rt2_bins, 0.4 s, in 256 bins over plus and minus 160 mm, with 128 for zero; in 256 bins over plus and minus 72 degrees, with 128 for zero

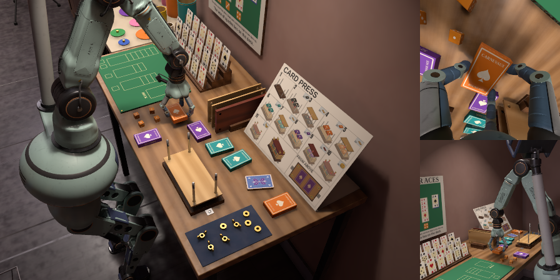R 328 12 44, 0 1 -100, 100 -3 0, 68, tips 0 -47 147, 32 22 145, -33 23 146. Base. Camera -105 -1112 1079, 32 63 -71, 89 -45 0

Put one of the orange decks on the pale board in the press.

0 111 78 165 128 129 78 162 128 128 128 129 127 128 127 127 128 128 128 128
